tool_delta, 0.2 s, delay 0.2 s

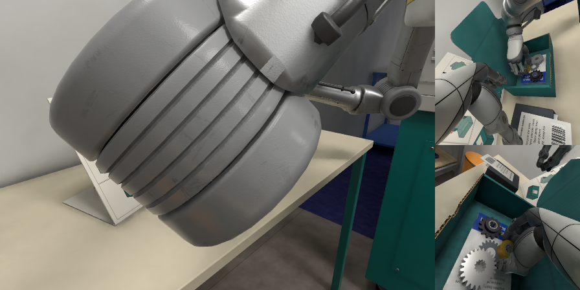R 94 343 773, -2 100 -1, -79 -2 -61, 42, tips 13 20 134, 25 76 136, 6 80 136, -11 74 132. L 1 204 590, 0 100 0, -6 0 -100, 104, tips 8 13 131, 24 -114 134, 6 -116 134, -11 -116 130. Base. Camera 372, 0 36 93, 100 1 0

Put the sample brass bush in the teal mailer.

R500500484500500500501t500500500i500500500m500501500r500501500 L500500500t500498501i500502500m500502501r500503501
